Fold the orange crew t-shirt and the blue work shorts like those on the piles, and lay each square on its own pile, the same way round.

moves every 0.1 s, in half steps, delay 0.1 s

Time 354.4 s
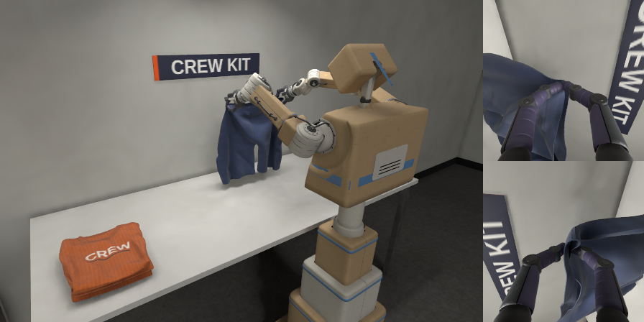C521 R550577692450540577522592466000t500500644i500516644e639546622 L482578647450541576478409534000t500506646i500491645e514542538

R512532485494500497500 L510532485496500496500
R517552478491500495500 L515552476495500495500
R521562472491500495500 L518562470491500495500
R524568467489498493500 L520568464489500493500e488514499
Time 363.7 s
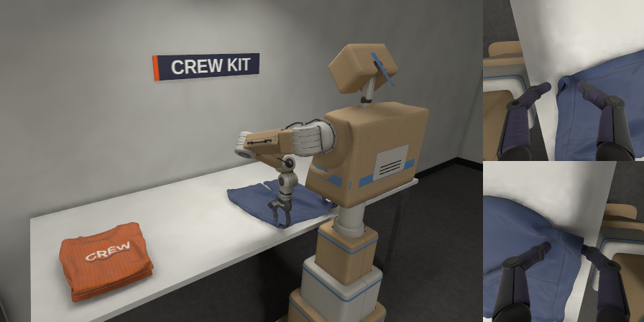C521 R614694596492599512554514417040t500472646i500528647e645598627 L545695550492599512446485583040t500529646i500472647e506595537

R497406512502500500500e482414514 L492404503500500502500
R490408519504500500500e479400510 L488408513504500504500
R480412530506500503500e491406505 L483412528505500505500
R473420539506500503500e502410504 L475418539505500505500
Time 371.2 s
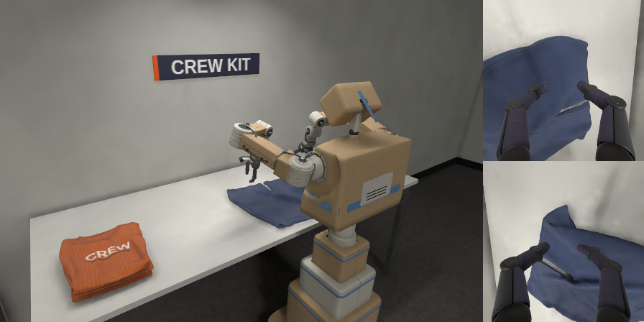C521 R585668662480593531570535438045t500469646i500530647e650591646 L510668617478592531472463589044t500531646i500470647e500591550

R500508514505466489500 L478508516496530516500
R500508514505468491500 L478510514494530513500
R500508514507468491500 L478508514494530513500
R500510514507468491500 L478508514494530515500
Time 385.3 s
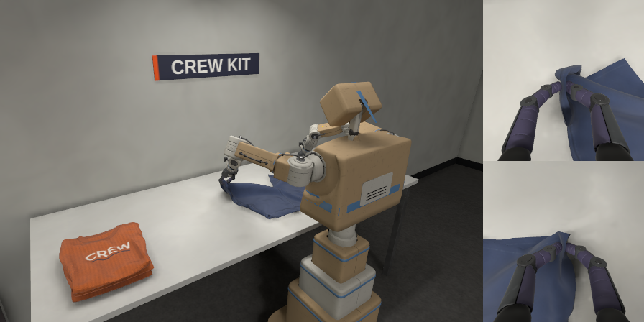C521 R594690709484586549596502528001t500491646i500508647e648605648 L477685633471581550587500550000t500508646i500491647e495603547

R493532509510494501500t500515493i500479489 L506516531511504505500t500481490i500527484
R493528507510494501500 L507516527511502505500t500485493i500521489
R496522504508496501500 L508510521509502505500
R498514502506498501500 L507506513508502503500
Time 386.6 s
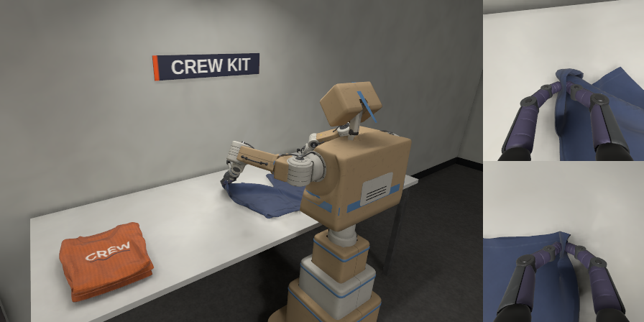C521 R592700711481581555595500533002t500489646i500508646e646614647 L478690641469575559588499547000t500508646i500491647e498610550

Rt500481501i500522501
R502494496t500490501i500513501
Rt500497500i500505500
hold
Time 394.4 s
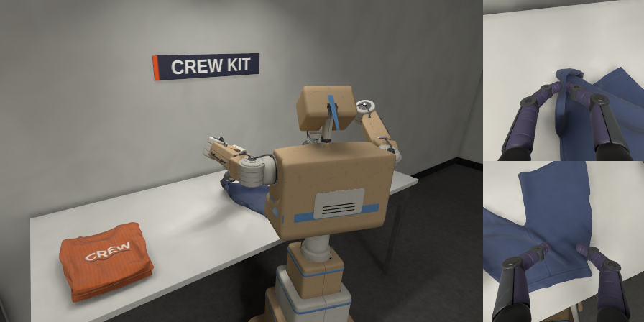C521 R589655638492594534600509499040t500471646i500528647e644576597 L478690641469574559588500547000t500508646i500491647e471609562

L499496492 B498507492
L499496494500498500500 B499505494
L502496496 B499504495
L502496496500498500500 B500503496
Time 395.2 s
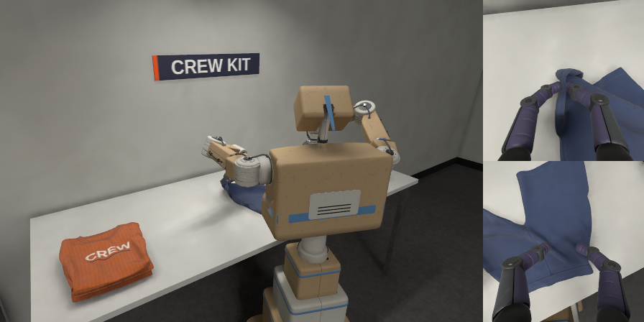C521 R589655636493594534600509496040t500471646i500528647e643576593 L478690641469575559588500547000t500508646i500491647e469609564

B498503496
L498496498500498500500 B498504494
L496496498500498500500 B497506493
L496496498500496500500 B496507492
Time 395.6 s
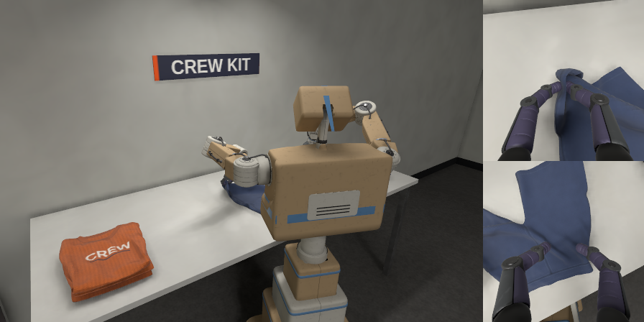C521 R590655635493594534599509495040t500471646i500528647e643576592 L478690641469575559588500547000t500508646i500491647e469609564

L495496495502496500500 B495507490
L495496495502494500500 B494508488
L495498495500494500500 B494510487
L492498497500494500500 B494511487
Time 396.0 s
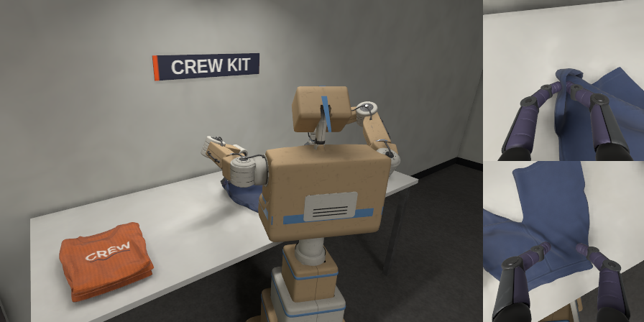C521 R591655632494594534599509492040t500471646i500528647e643576587 L479690641469574559588499548000t500508646i500491647e468609564

L490498497500494502500 B493511486
L491496495500494502500 B493512484
L493494495500494500500 B492513483
L491496495500492500500 B492514482
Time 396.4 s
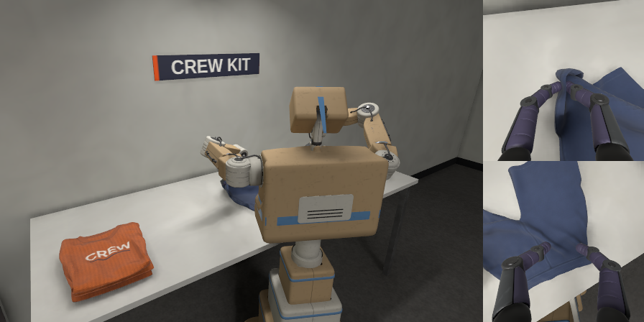C521 R592655627495594534599509488040t500471646i500528647e642576581 L478690641468574559588500547000t500508646i500491647e468610565

L491498495500492500500 B491514482
L491498495500492500500 B491515481
L491496495500492500500 B491515481
L491496495500492500500 B491515480
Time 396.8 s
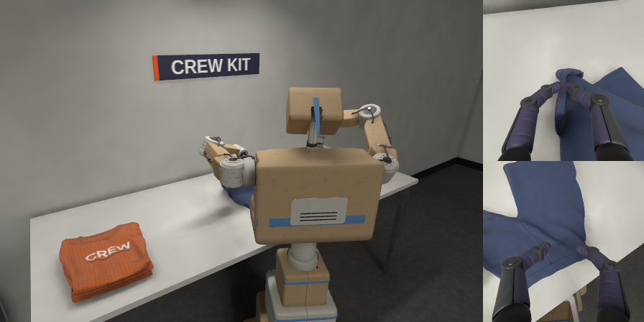C521 R593655622497594534598509483040t500471646i500528647e640576573 L478690641468575559588500548000t500508646i500491647e466610567

L490496497500492500500 B491515480
L489496495500492500500 B491516480
L489496495500492500500 B491516480
L489498495502492500500 B490516479
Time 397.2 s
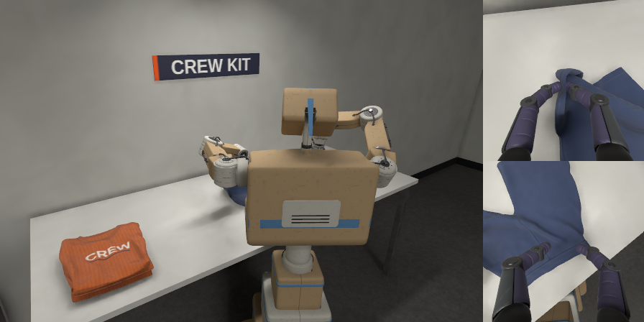C521 R594655616499594535597509477040t500471646i500528647e639576564 L478690641468575558588500548000t500508646i500491647e465610568

L489496495500492500500 B491515480
L491496495500492500500 B491515480
L490496497500492500500 B491515481
L491498495500492502500 B491514482
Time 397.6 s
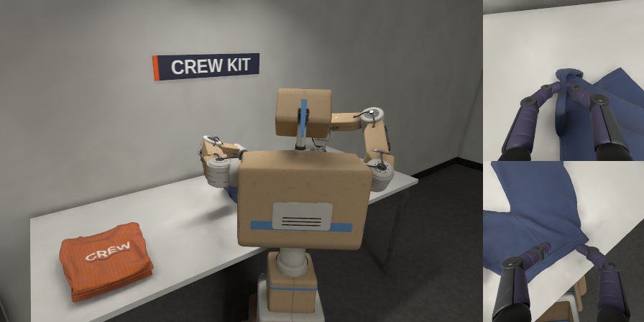C521 R595655609501594535596509472040t500471646i500528647e636576556 L478690641469575559588499547000t500508646i500491647e464611569

L489496493500492502500 B492513483
L491496495500492500500 B493513483
L492498497500494500500 B493513484
L493498495500494500500 B493511485
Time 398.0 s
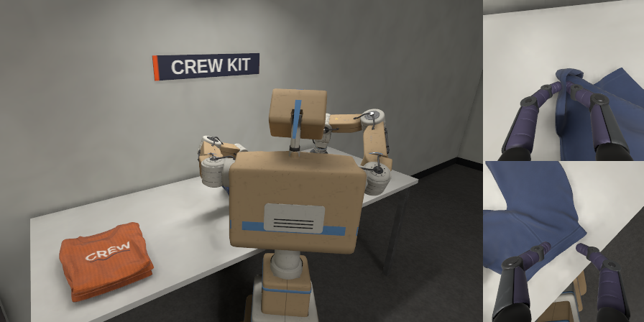C521 R595655604503594534594509467040t500471646i500528647e634576548 L478690641468575558588500548000t500508646i500491647e463611571

L493496495502494500500 B493510486
L495494495 B494510487
L495496495500496500500 B495509489
L494498497500496500500 B495508490
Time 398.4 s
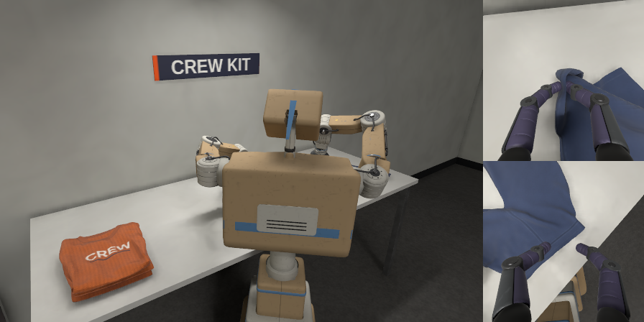C521 R595655600504594534593509464040t500471646i500528647e632576542 L478690641468574559588500547000t500508646i500491647e462611572

L496498498500496500500 B495507491
L495496495500496500500 B496506492
B498504494
B498503495
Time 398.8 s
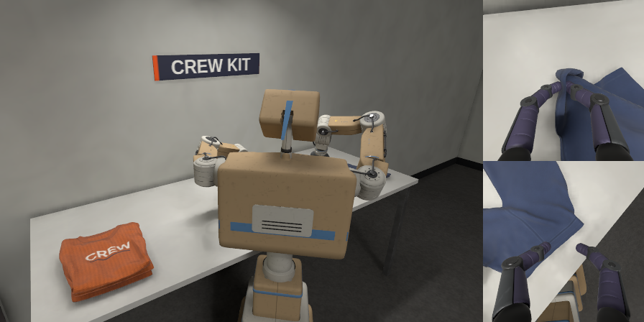C521 R595655597505594534592509461040t500471646i500528647e630576538 L478690641468575559588500548000t500508646i500491647e461612572

L500496498
B499502499
hold
hold
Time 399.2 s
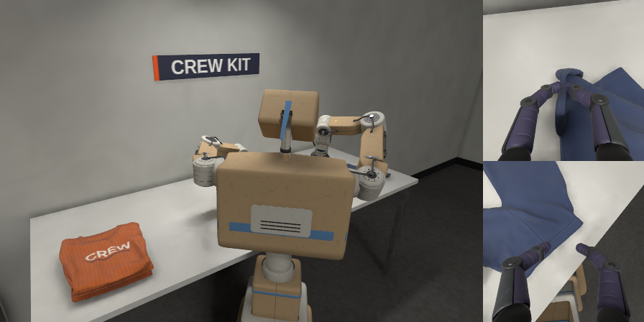C521 R595655596505594534591509461040t500471646i500528647e629576537 L478690641469575559588500547000t500508646i500491647e461612573

hold
hold
hold
R483504490502492500500t500499500i500501500
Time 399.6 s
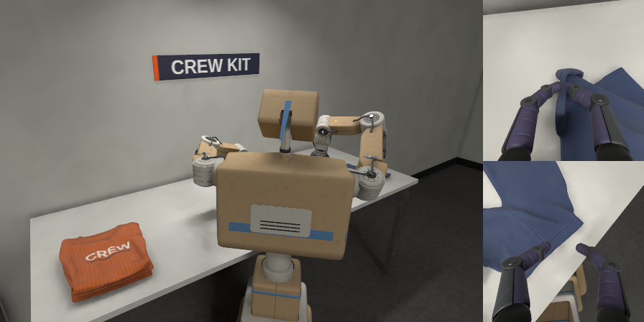C521 R595655596505594534591509461040t500471646i500528647e629576537 L478690641469575559588500547000t500508646i500491647e461612572

R464512484502484498500
R440522477504476498500
R427528473506470499500
R421530471506466499500
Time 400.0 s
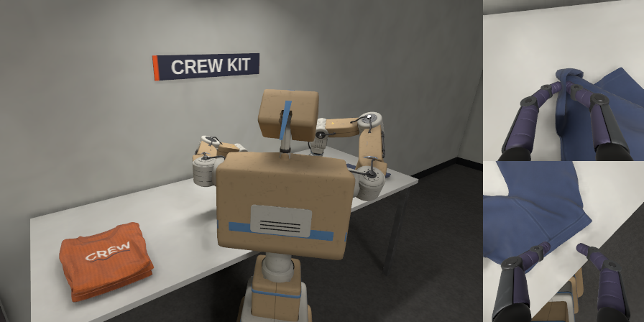C521 R586659593502593537596509473042t500470646i500529647e627577538 L478690641469575559588500547000t500508646i500491647e461612572

R423530471506466499500
R419530470506466499500
R421530471506466499500
R421530471504466498500
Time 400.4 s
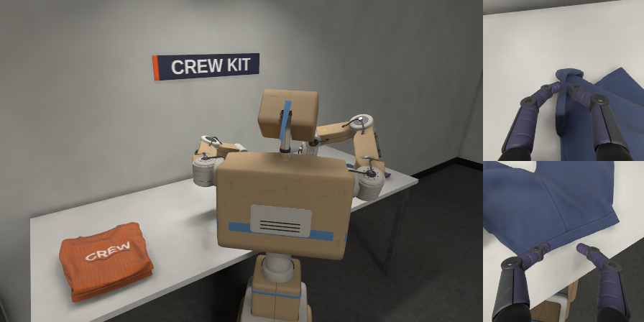C521 R569665588494591540600508497042t500470646i500529647e621580542 L478690641469575559588500547000t500508646i500491647e461612573

R423530471504466498500
R421530471506466499500
R421530471506466499500
R421530471506466499500
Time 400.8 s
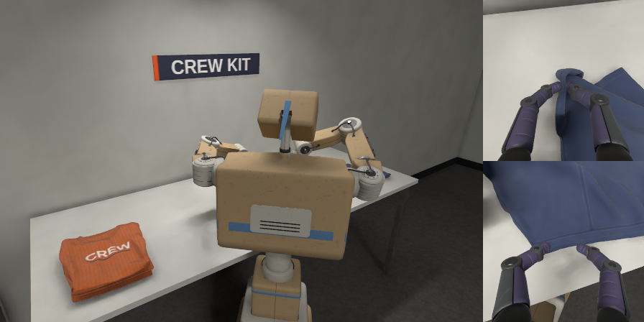C521 R553672583486590541598506521042t500470646i500529647e611584545 L478690641469575559588500547000t500508646i500491647e461612573

R423530471506468499500
R429528473506470501500e453520505
R436524476506472501500e457520503
R454518480504478500500
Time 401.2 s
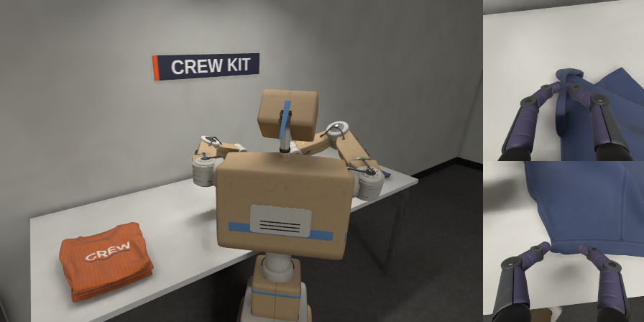C521 R537679578478589540591504542042t500470646i500529647e600588546 L477690641469575559588500547000t500508646i500491647e461612573

R466512484502484500500
R483504492502492500500
R495500495
hold
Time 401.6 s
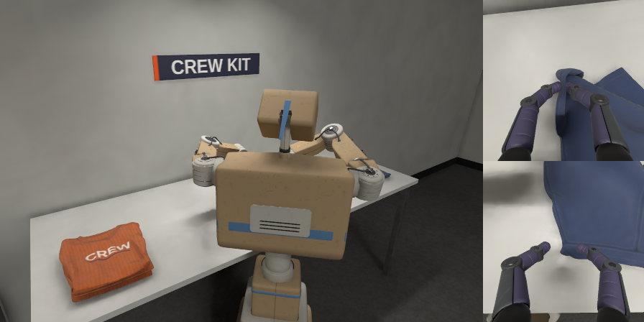C521 R531681575474588539586502551042t500470646i500529647e595591547 L478690641469575559588500547000t500508646i500491647e461612573

hold
R506506499500502500500t500503499i500496499
R510518503500504498500t500506499i500491498
R511532505500506498500t500502500i500497500
R511540507502508498500t500499501i500502501
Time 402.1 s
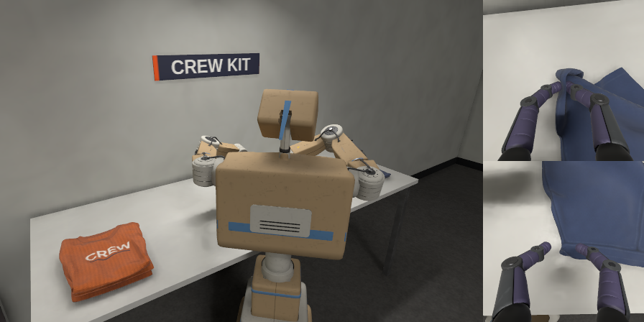C521 R531683576475588540587502550037t500473645i500526646e595592547 L478690641469575559588500547000t500508646i500491647e461611573

R509546505502510498500
R505546505502510498500e489546505
R502542502e497554508
R500538500
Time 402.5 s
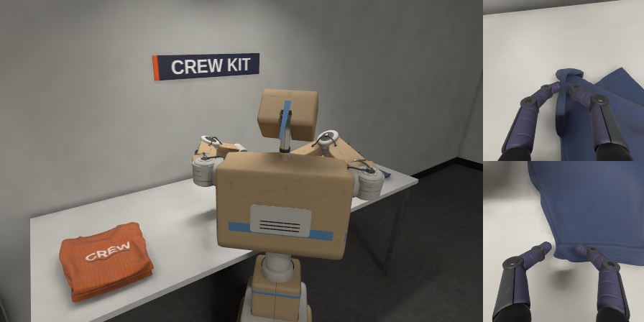C521 R533693578479588542590500544039t500472646i500527647e592599548 L477690641469575559588500547000t500508646i500491647e461611573

R502530500
R500520500e502530500
R500510500
hold
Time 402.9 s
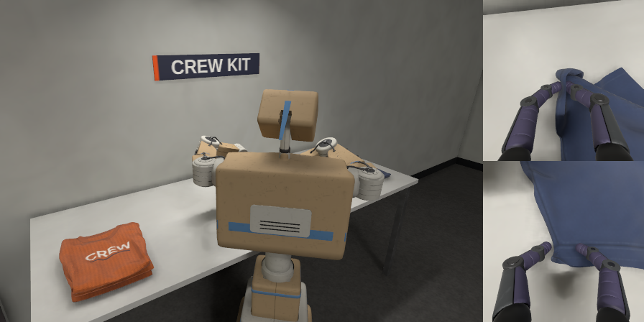C521 R533700578480588542590500543039t500472646i500528647e592607548 L478690641469575559588500547000t500508646i500491647e461611573

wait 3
R500498498
R500500498
R500502498
hold
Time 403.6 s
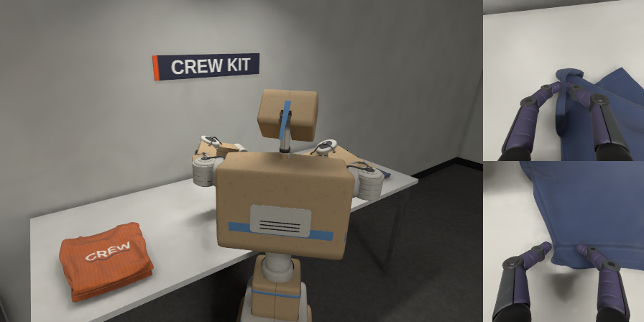C521 R532700579480588542590500543039t500472646i500528647e593608548 L478690641469575559588500547000t500508646i500491647e461612573

R500500500
hold
R500500498
hold
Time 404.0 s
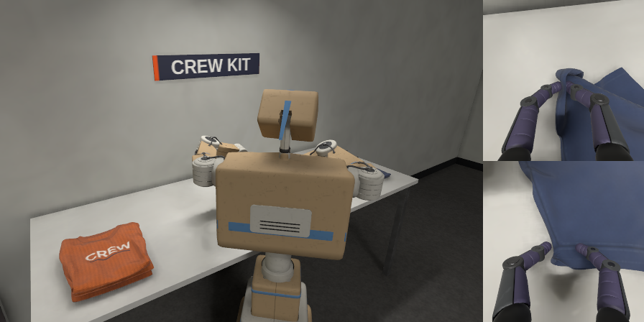C521 R532701579480588542590500543039t500472646i500527647e592609548 L478690641469575559588500547000t500508646i500491647e461612573

R502500498
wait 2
R502500498t500506500i500496500
hold
R504500498i500496500
R504500498t500506499i500496500
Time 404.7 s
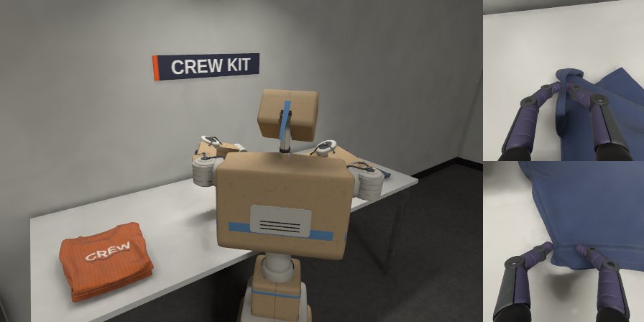C521 R533701579480588542590500543033t500476646i500526646e592609548 L478690641469575559588500547000t500508646i500491647e461612573

R506500499t500506500i500496501
Ri500496501
R504502498t500505500i500496500
R504502498t500506500i500495500
